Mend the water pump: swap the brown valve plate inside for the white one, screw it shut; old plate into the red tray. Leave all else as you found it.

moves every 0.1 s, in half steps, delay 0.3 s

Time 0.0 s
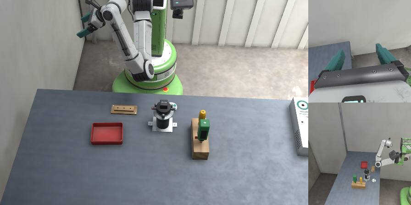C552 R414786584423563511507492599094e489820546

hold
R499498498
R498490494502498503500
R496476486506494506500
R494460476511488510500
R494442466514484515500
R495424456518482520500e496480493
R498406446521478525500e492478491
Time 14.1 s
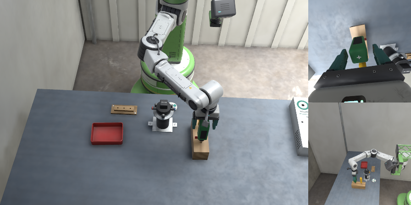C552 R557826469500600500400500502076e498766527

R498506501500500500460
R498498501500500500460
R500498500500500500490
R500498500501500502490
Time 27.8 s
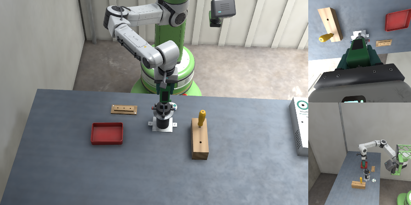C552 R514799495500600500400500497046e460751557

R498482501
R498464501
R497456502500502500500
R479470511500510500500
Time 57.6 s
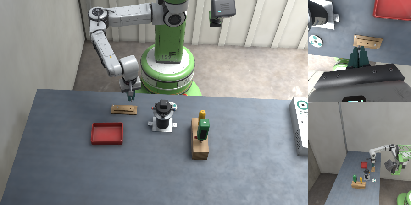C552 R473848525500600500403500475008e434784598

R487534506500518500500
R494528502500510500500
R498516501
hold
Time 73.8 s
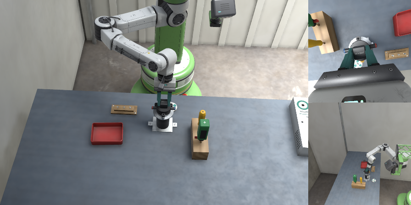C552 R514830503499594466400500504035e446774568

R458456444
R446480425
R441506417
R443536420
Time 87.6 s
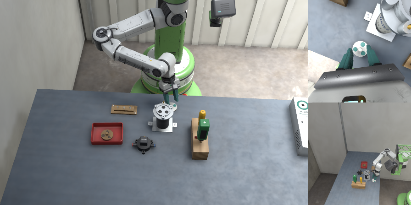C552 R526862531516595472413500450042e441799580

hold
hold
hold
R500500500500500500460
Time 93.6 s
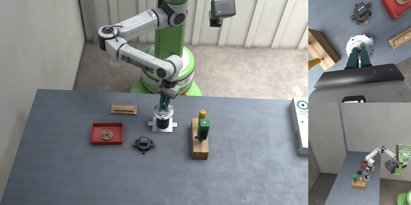C552 R514839504486595471410500544012e450781561

hold
hold
hold
hold
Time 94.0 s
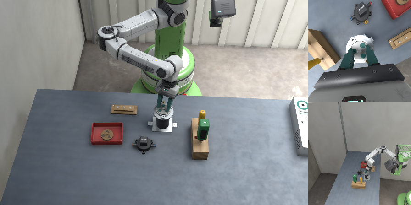C552 R514839504486595471410500544037e450781561

R500494500
R500480500500498500500
R496468493500496500500
R483464478500490500500
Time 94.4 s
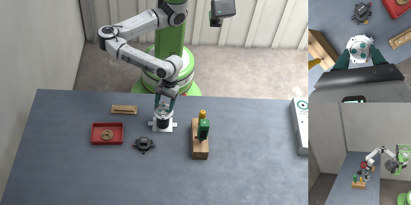C552 R514839504486595471410500544062e450781561

R470470458500484500500
R454486437498480501500
R446502425497478499500
R443518420497476499500
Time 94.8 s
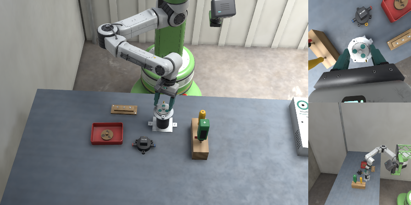C552 R512833502487595470408500540062e449778562

R444532422498474501500
R447548427498474501500
R455558439498476501500
R469564456497480499500
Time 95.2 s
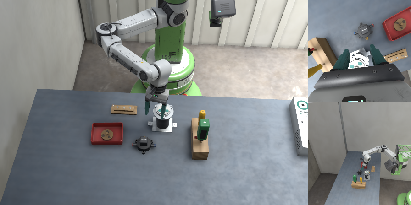C552 R502833487492594468403500525062e448780564

R482562473497484499500
R492548488500490500500
R498532497500496500500
hold
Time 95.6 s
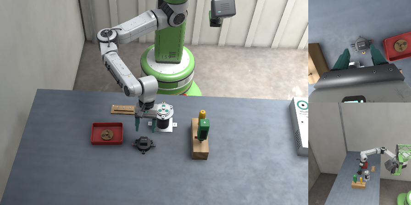C552 R493842475496594467401500510062e449789563

R500504500
hold
hold
R500516500
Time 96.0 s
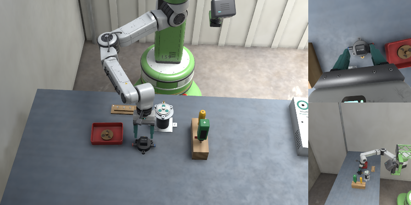C552 R491852473499594466400500504062e449793563

R500532500
R500542500500498500500
R500542500
R500536500
R500526500
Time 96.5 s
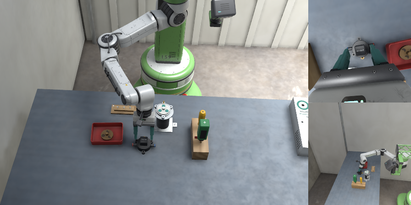C552 R491855472499594466400500504062e449795563

R501512502
hold
hold
R500500500
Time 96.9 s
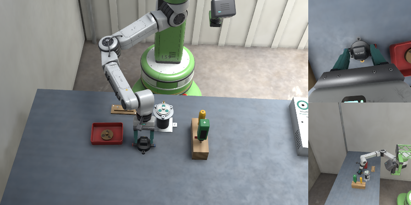C552 R491863472499594466400500503062e450799563

hold
R500500500500500500460
R500498500500500500460
R500498500500500500460
R500498500500500500460
R500500500500500500460
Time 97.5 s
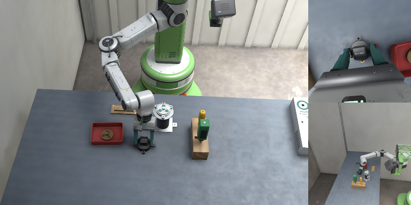C552 R491863472499594466400500503062e450799563

R500500500500500500460
R500500500500500500464
hold
hold
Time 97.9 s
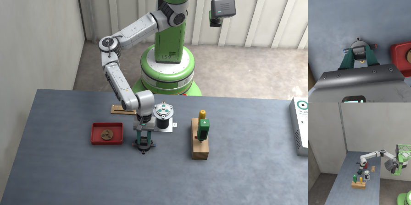C552 R491863472499594466400500503035e450799563

hold
R501480502
R501456502
R502428503
R503410505
R508394512
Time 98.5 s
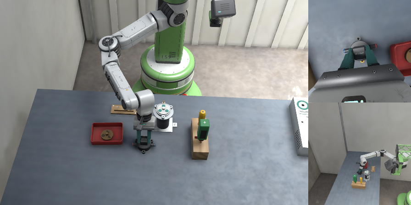C552 R491861472499594466400500503035e450799563

R512388518
R521390529e494446509
R529398541
R541412555
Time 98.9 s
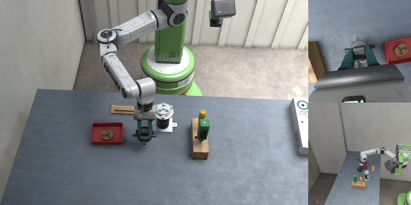C552 R493841474499594466400500503035e448789563

R549426568
R560454580
R563482585
R558516577
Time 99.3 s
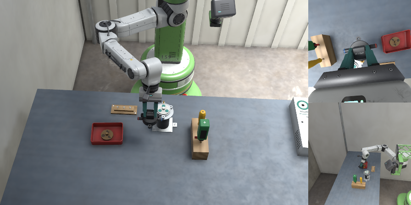C552 R498823482499594466400500503035e447777565

R545536561
R527544537
R511536517
R503522505
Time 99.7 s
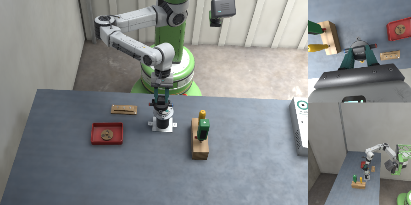C552 R512820500499594466400500503035e446772568

hold
R500500500
hold
hold
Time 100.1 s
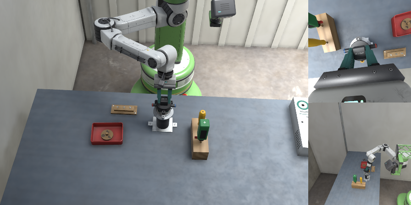C552 R514826503499594466400500503035e446775568

R500512500
R499526498
R500526500
R500516500
R498512501
R500508500
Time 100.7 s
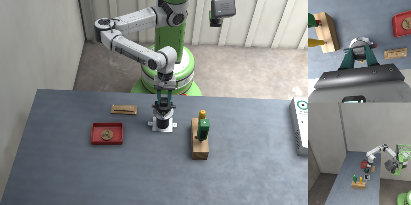C552 R514829503499594466400500503035e445777568

R500504500
hold
hold
R500498500
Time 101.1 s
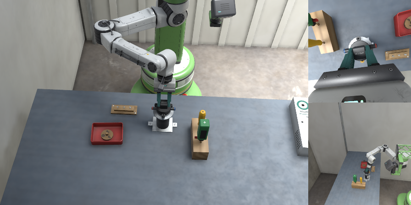C552 R514832503499594466400500503035e445779568

hold
hold
hold
R500500500500500500521
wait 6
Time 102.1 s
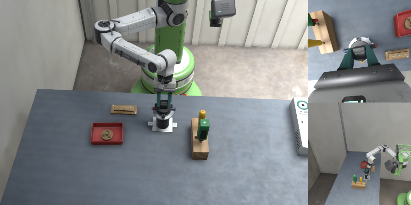C552 R514832503499594466400500503042e445779568

hold
R500492500
R499474503
R495456503500504500500
R486442507502514499500
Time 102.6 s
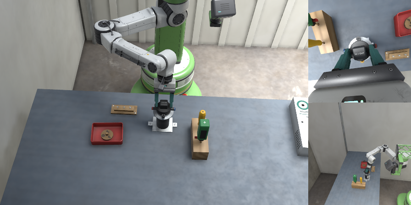C552 R514832503499594466400500503056e445779568

R469442515502524496500
R444460532502532496500
R425486542504536495500
R418512547506538494500
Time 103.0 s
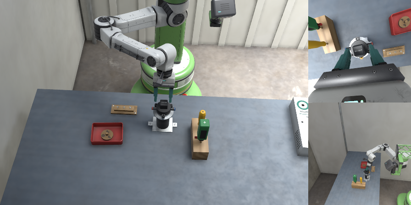C552 R512822504498594467400501510056e445774569

R421532544507538496500
R426546544509538496500
R433554539511538495500
R440562537510538493500
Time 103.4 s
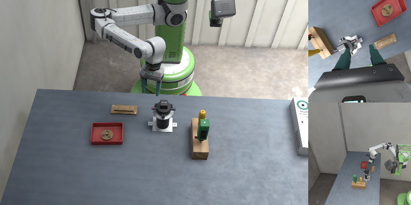C552 R499820512494595470405504532056e439772582

R447568532510538493500
R455574530513538491500
R463578524513536491500
R473580520515534490500
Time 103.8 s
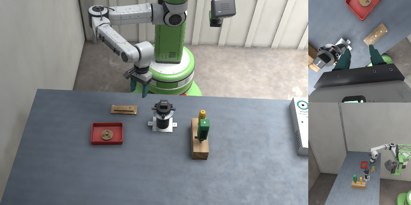C552 R483833521490598480420505560056e435778594

R482578517515534490500e500554507
R490576511514532488500e504560502
R496568508511526491500e504548502
R498556504507518493500e504534499
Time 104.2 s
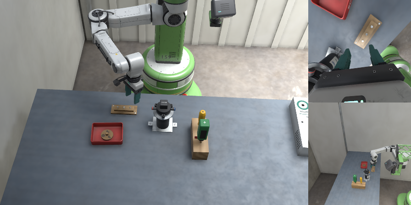C552 R476850526494600492439502579056e434788599

R501542502e504528499
R500530500502502499500
R500520500
hold
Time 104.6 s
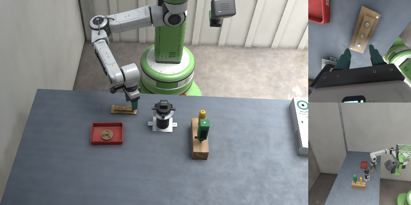C552 R475863527500600500453500588056e435798599

hold
hold
R500498500500500500460
R500498500500500500460
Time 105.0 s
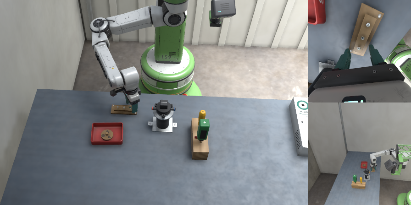C552 R475867527500600500453500588056e436801599

R500500500500500500460
hold
R500500500500500500460
R500498500500500500463
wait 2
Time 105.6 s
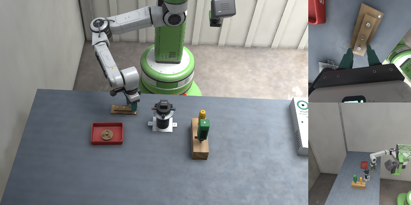C552 R475867527500600500453500588037e436801599

hold
hold
hold
hold
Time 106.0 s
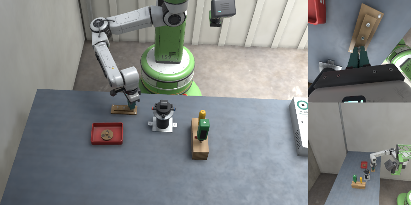C552 R475867527500600500453500588008e436801599

R500484500
R501466502
R509452506
R520444513
R539434522
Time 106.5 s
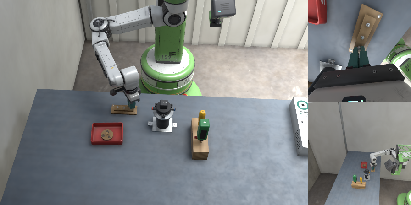C552 R475865527500600500453500588008e436800599

R556430528
R570430526
R576432522
R581436511
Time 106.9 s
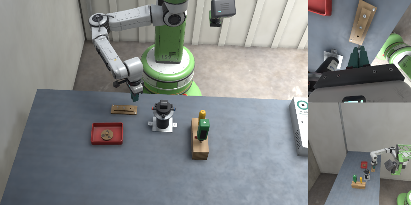C552 R481852530500600500453500588008e435794599

R584438500
R585442487
R584446471
R580452455
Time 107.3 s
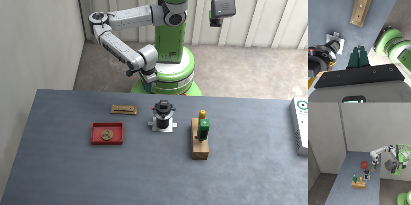C552 R497838534500600500453500588008e436786591

R574460442
R565474431e551488414
R554490426
R537510435
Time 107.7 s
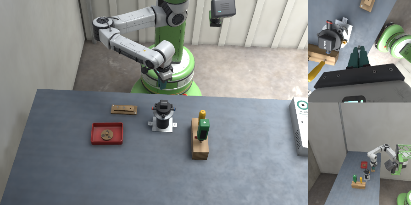C552 R514827527500600501453499588008e443778572

R522524450
R510530472
R504528488
R499516498
